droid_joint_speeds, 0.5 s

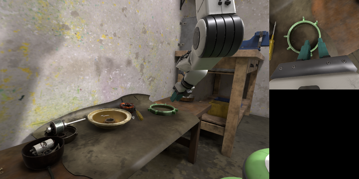R joints 46 -28 8 111 28 -51 137, 495 -253 552, 58 -25 -78, -37 -93 3, 26. Torso joints 372. Camera 115 520 766, 66 -73 -20, -74 -67 3

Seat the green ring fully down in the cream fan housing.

[0.06, 0.12, 0.02, -0.15, 0.05, 0.09, 0.06, 0.72, 0.000]
